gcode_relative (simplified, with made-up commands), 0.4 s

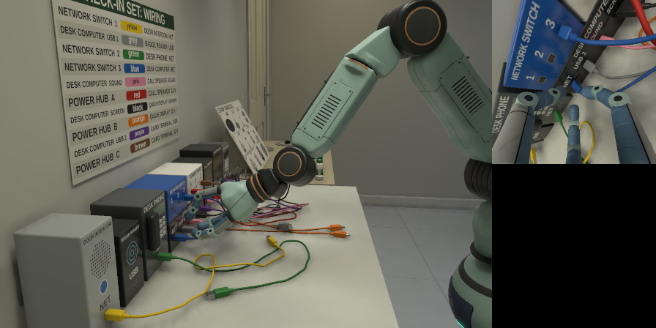R 615 118 61, 84 -1 -54, -54 1 -84, 29, tips 0 -22 147, 19 11 147, -19 11 147. Base. Camera 354 903 381, 18 -96 -22, -98 -19 -1

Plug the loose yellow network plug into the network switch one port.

G91 G1 X-40.1 Y0.6 Z21.4 A0.4 B0.9 C-10.3 S24.4
M100 (thumb) 0.0 -0.4 0.4
M100 (index) 0.4 0.3 0.9
M100 (middle) -0.5 0.2 0.9
